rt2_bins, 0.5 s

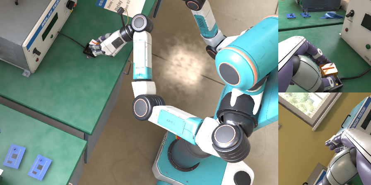R 526 -307 309, 83 55 13, 55 -83 4, 93, tips 15 -10 122, 21 103 119, 4 105 123, -13 105 119, -28 101 98. L 614 -67 72, 67 -7 -74, -11 -99 0, 22, tips 15 -28 122, 23 -64 123, 7 -65 123, -8 -29 65, -17 -31 57. Camera 354 594 1260, 1 -42 -91, -92 -37 15

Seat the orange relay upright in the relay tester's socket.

0 128 128 128 128 128 128 0 128 128 128 128 128 128 128 128 128 128 128 128 128 128 128 138 127 119 128 128 155 236 129 127 128 128 128 128 128 128 128 128 128 128 128 127 127
